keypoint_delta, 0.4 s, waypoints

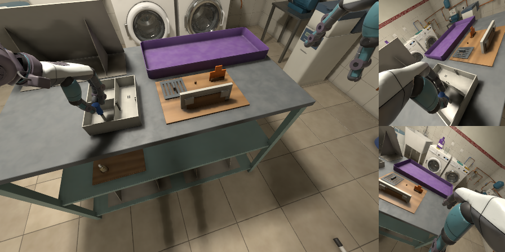R 337 208 360, 0 100 0, -19 0 98, 119, tips 21 -14 152, 30 130 154, 6 130 155. L -292 363 349, 2 100 -1, -27 -1 -96, 17, tips 22 -40 153, 29 -77 154, 6 -76 154. Base. Camera 448, 0 81 59, 100 0 0

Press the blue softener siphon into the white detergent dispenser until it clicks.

R500500500t500500500i500500500 L500502500504500514496500485t499495499i500502499m500503499 B500500500
